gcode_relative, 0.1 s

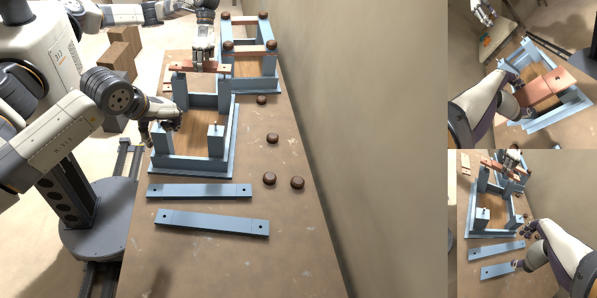R 419 -261 310, -1 0 -100, 65 76 0, 62, tips 15 8 124, 24 85 125, 6 86 125, -10 40 66, -21 39 59. L 501 186 229, -1 0 -100, 14 99 0, 44, tips 15 -17 124, 24 -76 125, 7 -76 125, -10 -42 56, -22 -41 51. Camera 560 -798 821, 2 68 -73, 100 -3 -1

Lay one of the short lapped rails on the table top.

T1 G91 G1 X0.0 Y0.0 Z0.0 A0.0 B0.0 C0.0 S62.3
T2 G91 G1 X-0.9 Y0.1 Z-0.8 A0.0 B0.0 C0.0 S29.3
